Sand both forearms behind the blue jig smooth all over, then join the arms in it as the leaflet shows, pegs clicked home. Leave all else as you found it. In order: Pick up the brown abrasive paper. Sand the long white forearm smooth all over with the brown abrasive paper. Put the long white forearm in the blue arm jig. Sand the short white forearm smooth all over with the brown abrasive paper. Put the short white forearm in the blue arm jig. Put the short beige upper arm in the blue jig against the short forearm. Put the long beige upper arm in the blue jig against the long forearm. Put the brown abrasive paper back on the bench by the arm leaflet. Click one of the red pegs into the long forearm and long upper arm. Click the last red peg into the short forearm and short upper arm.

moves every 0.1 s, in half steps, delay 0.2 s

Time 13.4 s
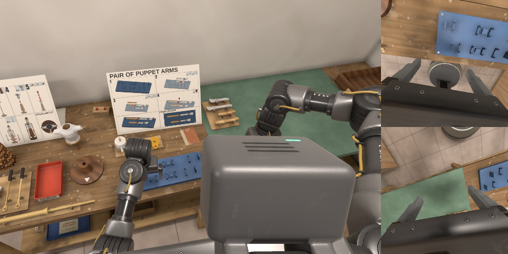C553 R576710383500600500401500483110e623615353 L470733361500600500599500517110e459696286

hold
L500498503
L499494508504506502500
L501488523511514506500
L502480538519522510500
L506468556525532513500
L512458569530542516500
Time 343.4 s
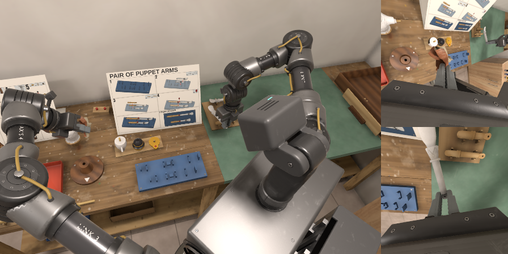C553 R550728423500600500591500541014e597637448 L422685383547581534588456484002e424623301

R415494433500578500500e376482486
R416496438500578500500e382488478
R413498440498580501500e386494470
R411502447498580501500
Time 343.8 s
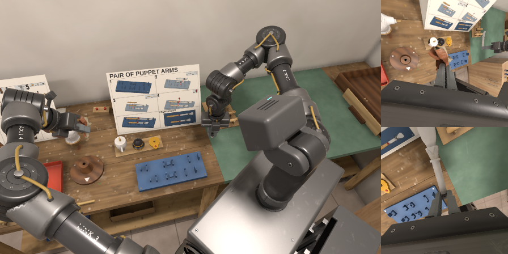C553 R533727409500600500600500490014e572635445 L422685383547581534588456484002e424623301

R408504453500578500500
R409508460500578500500e406494457
R406508465500578500500e411488453
R406510468501578502500e418494452
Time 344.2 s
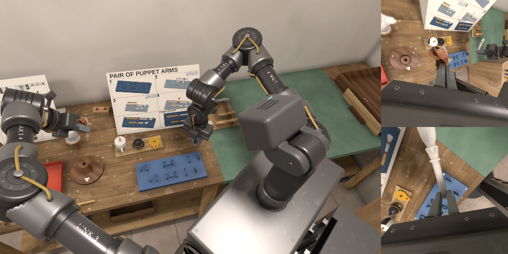C553 R516728399501600500581500441014e551634438 L422685383547581534588456484002e424623301

R409512468501576502500
R422530472501564502500
R442546482498548501500
R468560491498526501500
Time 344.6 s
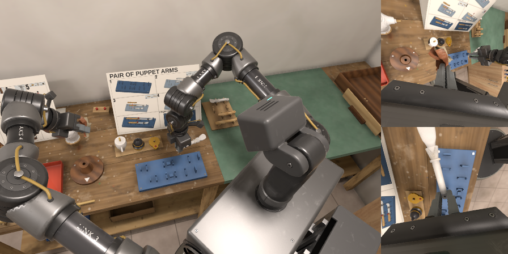C553 R498730393501600500541500409014e536636429 L422685383547581535588456484002e424623301

R490558498
R502538499
R503514500501500502500
hold
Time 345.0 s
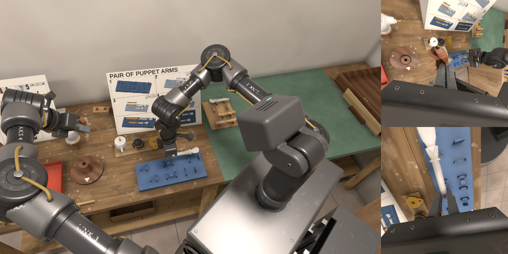C553 R492741391500600500525499403014e532645427 L422685383547581534588456484002e424623301

hold
hold
hold
R500524500
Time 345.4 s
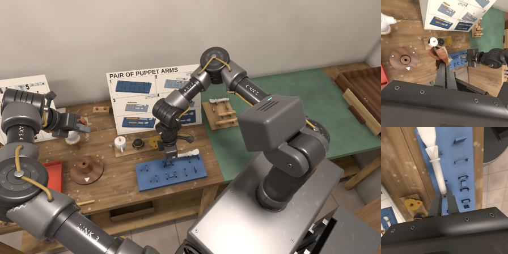C553 R492742391500600500525500403014e532645427 L422685383547581535588456484002e424623301

R499548498
R499558498e488536492
R497546500e491526492
R499530498e496516495
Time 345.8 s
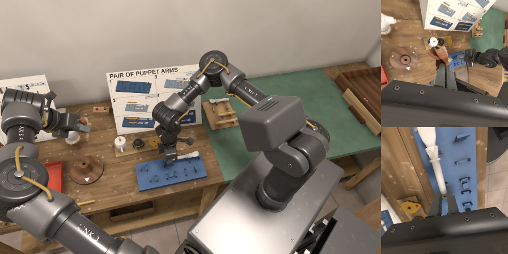C553 R492749391500600500525500403014e531650426 L422685383547581535588456484002e424623301

R500516497e499516498
R502506499
hold
hold
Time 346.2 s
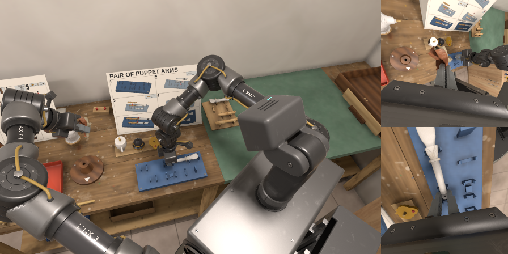C553 R491752391500600500525500403014e530652426 L422685383547581535588456484002e424623301

R500500500
hold
hold
R500500500
R500500500500500500513
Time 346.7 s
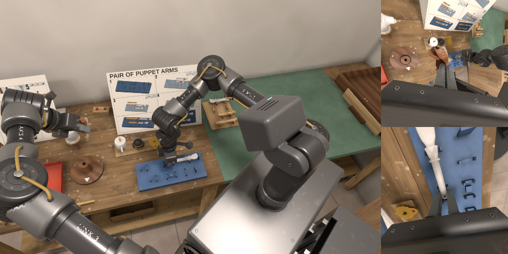C553 R491753391500600500525500403014e531652426 L422685383547581535588456484002e424623301

hold
hold
hold
hold
hold
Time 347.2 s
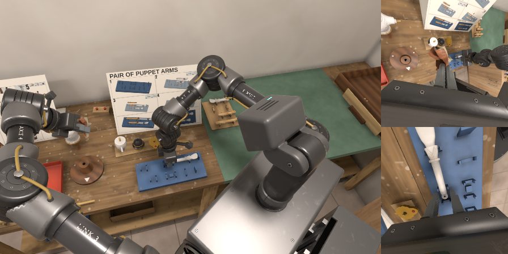C553 R491753391500600500525500403027e531652426 L422685383547581535588456484002e424623301

R502488499
R502472499
R502444499
R500426500
R500430500
R500452500
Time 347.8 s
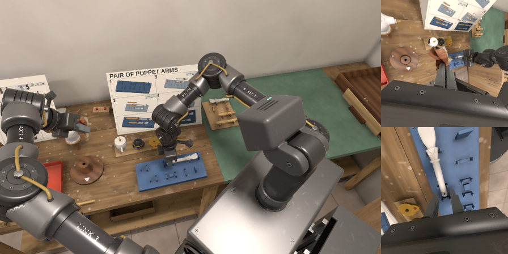C553 R491745391500600500525500403027e532646427 L422685383547581534588456484002e424623301

R500476500
hold
hold
hold
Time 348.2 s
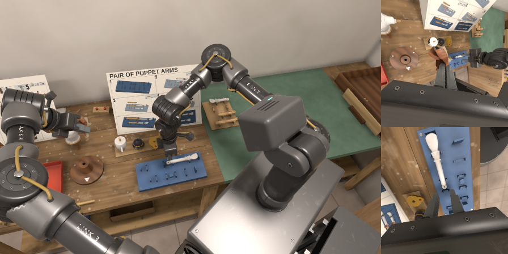C553 R491737391500600500525500403027e532642427 L422685383547581535588456484002e424623301

hold
R514498509502488499500
R527496522505472496500e514482509
R551492540509452495500e527470519
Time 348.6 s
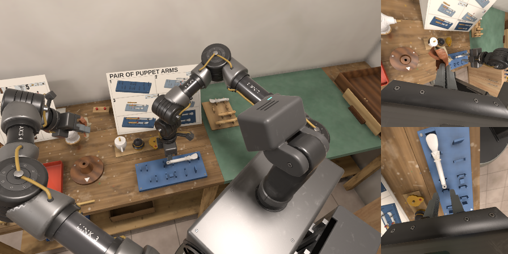C553 R492737391500600500527500404027e533641427 L422685383547581535588456484002e424623301

R569488554510434494500
R579486563512424492500
R582488566512422492500
R582488566513420494500
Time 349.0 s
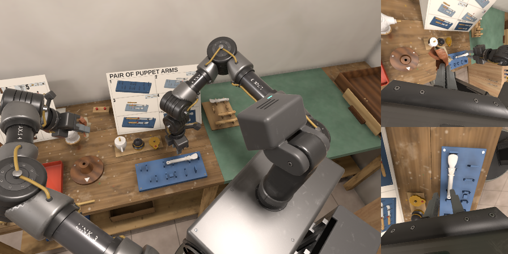C553 R504735401503600507563504422027e540636432 L422685383547581535588456484002e424622301

R581488568515420492500e567474531
R579486566515420492500e575474530
R579486566513420491500e583480531
R578488568513422494500
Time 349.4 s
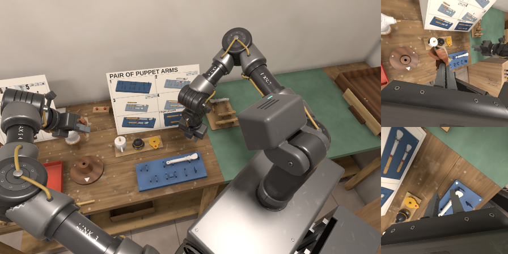C553 R520733414500598517594506467027e554631439 L422685383547581535588456484002e424623301

R576490575513422494503
R575494583513420499500
R568498590513420502500
R563502594511424506500e705550512
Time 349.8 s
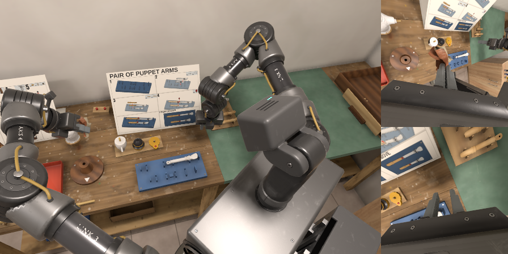C553 R534730428492597524598503519030e577631446 L422685383547581535588456484002e424623301

R559502595511428506500e708558491
R556504597508430509500e693558472
R553504597509430511500e667546457
R551508601508428512500
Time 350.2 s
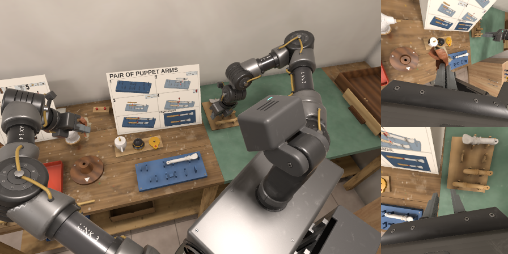C553 R546731447476595522577505564030e617641446 L422685383547581535588456484002e424623301

R554508604509424513500
R556508610509422513500
R561506612509420513500
R561506612509420513500
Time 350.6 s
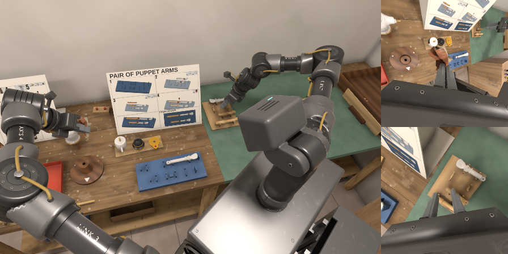C553 R557733467460591510537505593030e638647438 L422685383547581535588456484002e424623301

R560508605508422512500
R552514593508432512500
R534532563505452509500
R519544534504474505500
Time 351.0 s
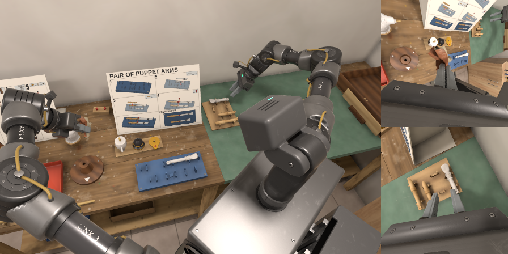C553 R568735488452587491485502599030e630648441 L422685383547581535588456484002e424623301

R509534513
R505514503502498499500
hold
hold
